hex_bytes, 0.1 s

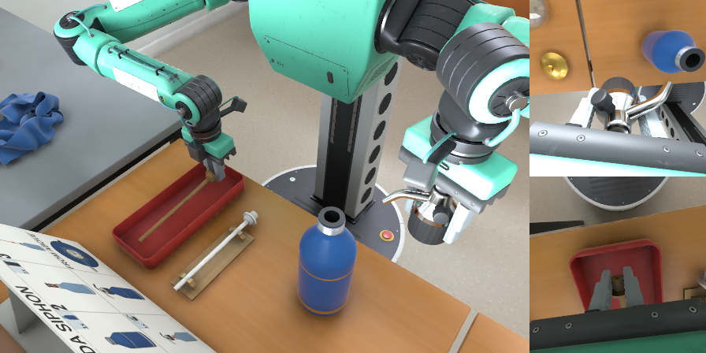R -134 675 680, 4 100 5, 77 -1 -63, 17. L 199 426 340, 1 100 0, -57 1 82, 51. Camera 722, -2 71 70, 100 3 0

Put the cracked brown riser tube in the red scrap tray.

7FF7FC85B800800800DFF8008008008008008009F6
